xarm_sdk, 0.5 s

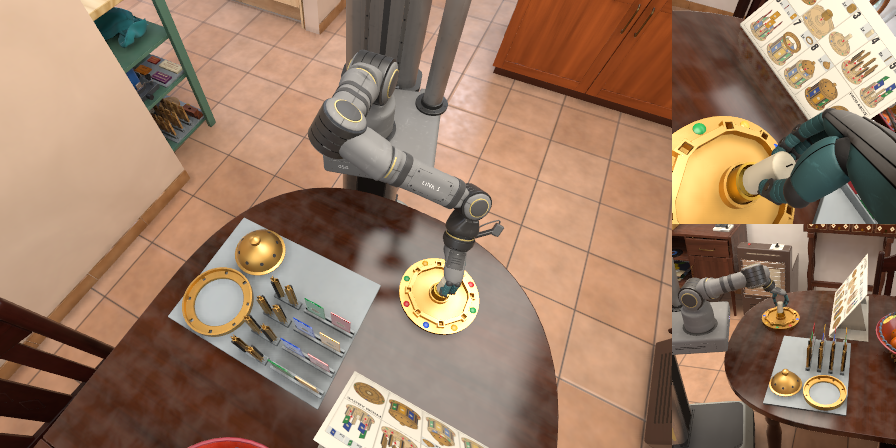R 427 263 97, 1 0 -100, 100 -6 1, 23, tips 12 19 104, 17 55 106, 4 55 105. Base. Camera 776 93 918, -48 -13 -87, -22 97 -2
arm.set_servo_cartesian([427.0, 262.6, 97.4, 179.7, -0.1, 86.5])
arm.set_gripper_position(246)
arm.move_thumb(12.3, 18.8, 104.5)
arm.move_index(17.5, 54.6, 105.7)
arm.move_middle(3.6, 54.8, 105.3)
base.move(0.0, 0.0, 0.0)

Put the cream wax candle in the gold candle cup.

arm.set_servo_cartesian([427.2, 262.1, 79.7, 179.7, -0.1, 86.6])
arm.set_gripper_position(89)
arm.move_thumb(13.1, 33.0, 101.5)
arm.move_index(17.1, 46.0, 103.2)
arm.move_middle(3.8, 49.9, 103.5)
